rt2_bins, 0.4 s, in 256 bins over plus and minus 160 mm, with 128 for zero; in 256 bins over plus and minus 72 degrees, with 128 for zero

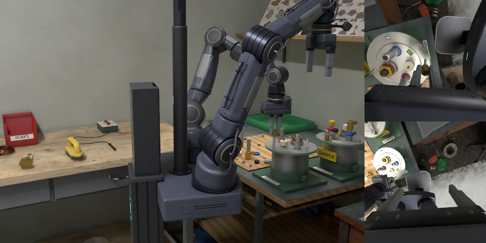R 413 -162 495, 0 0 -100, 0 -100 0, 110. L 367 51 230, 0 0 -100, -100 5 0, 17. Base. Camera -293 -1360 655, 19 95 -25, 98 -20 -1

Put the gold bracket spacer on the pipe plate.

0 128 128 128 128 128 128 0 128 129 125 128 128 128 252 128 128 128
